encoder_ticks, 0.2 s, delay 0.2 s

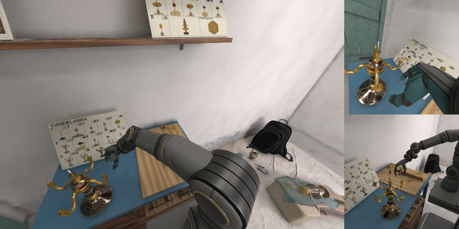R joints 11 -4 37 119 49 36 -31, 380 280 236, -23 37 -90, 84 54 1, 28, tips 13 11 104, 13 67 105, 6 36 62. Torso joints 459. Base. Camera 21 128 707, 76 -29 -59, -36 -93 0
2174,2003,2470,3398,2604,2458,1697,28,13,11,104,13,67,105,6,36,62,459,0,0,2048

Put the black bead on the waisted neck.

2254,1975,2308,3540,2728,2589,1341,28,14,11,105,13,68,105,6,36,62,459,0,0,2048
